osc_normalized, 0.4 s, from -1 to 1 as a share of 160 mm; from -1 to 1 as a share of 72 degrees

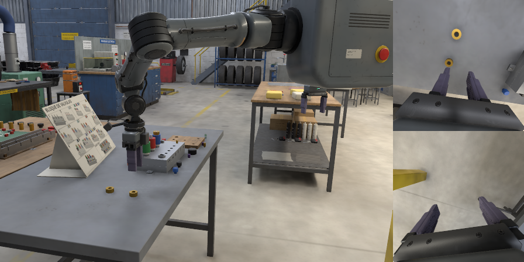R 518 -289 205, 0 0 -100, 0 100 0, 94. L 238 595 97, 1 0 -100, 88 -48 1, 41. Base. Camera -891 730 485, 93 -29 -23, -29 -96 2

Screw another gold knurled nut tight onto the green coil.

[0.000, 0.000, 0.000, 0.000, 0.000, 0.000, -1.00, -0.142, 0.060, -0.297, -0.001, 0.006, 0.257, 0.13, 0.000, 0.000, 0.000]
